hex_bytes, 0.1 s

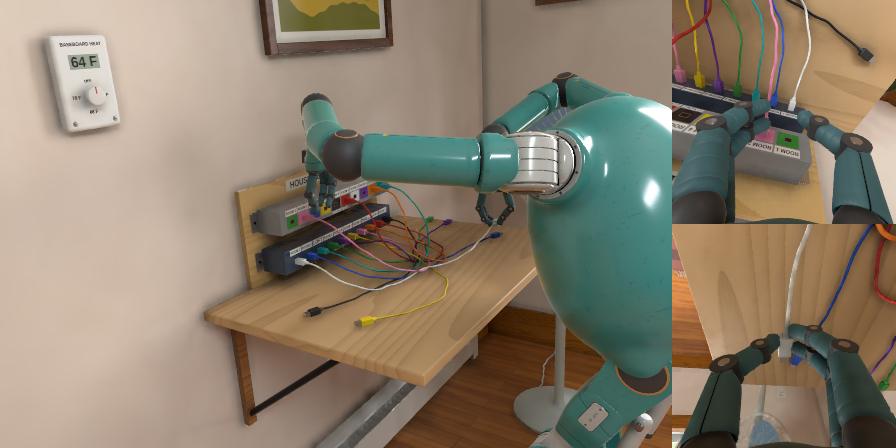R 404 466 1542, 3 99 12, -89 -2 46, 8, tips 0 -12 145, 12 12 147, -12 14 147. L -68 339 1377, -6 99 12, -44 8 -89, 29, tips 0 24 145, 12 -23 147, -12 -23 147. Base. Camera 553, -2 27 96, 100 9 0

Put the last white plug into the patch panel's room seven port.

8018437A87E180B713FFF8008008008008008008008008008CB8918167DE7DE72BC3F800800800800800800800800800800800800
